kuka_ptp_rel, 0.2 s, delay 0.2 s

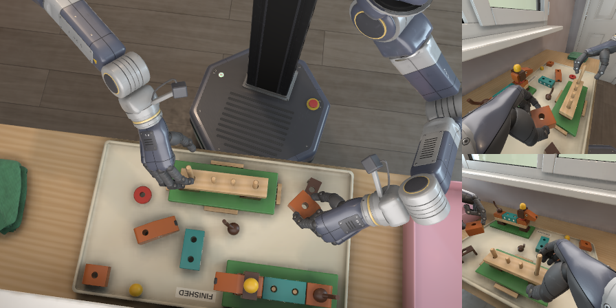R joints 58 87 -99 118 67 -39 66, 435 -62 140, -12 49 -86, 97 24 0, 57, tips 15 11 124, 21 82 126, 4 82 126, -13 83 122, -27 85 109. L joints 71 53 -65 99 91 -82 3, 442 201 151, -26 -51 -82, -89 45 0, 24, tips 15 -20 124, 14 -73 125, 7 -44 63, -10 -42 57, -22 -42 52. Torso joints 457. Base. Camera 645 103 1053, -27 -9 -96, -33 94 0

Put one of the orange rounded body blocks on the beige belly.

R: GRIP(56.8)
L: PTP_REL {A1 0.47, A2 -2.23, A3 -2.48, A4 7.80, A5 -9.65, A6 2.30, A7 13.09}
L: GRIP(9.1)
